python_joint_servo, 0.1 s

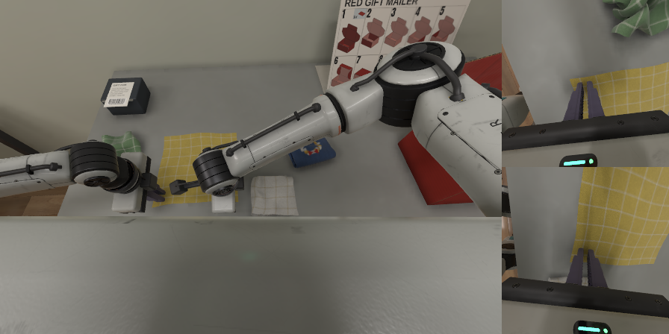R joints 80 -2 -114 101 61 -73 20, 346 63 17, 24 2 -97, 97 6 24, 10. L joints 58 66 -93 129 51 -72 -17, 332 263 15, 14 1 -99, 99 6 14, 9. Torso joints 396. Base. Head 0 62. Camera 134 0 566, 47 0 -88, 0 -100 0
right.servo_j([1.405, -0.039, -1.998, 1.771, 1.059, -1.275, 0.346])
right.gripper.move(0.010)
left.servo_j([1.014, 1.157, -1.619, 2.249, 0.891, -1.253, -0.294])
left.gripper.move(0.009)
torso.move(0.396)
base.move(0.000, 0.000, 0.000)
head.move(0.002, 1.082)

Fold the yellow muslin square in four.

right.servo_j([1.413, -0.040, -1.999, 1.772, 1.068, -1.271, 0.345])
left.servo_j([1.019, 1.158, -1.616, 2.251, 0.899, -1.257, -0.296])
left.gripper.move(0.010)
head.move(0.001, 1.081)
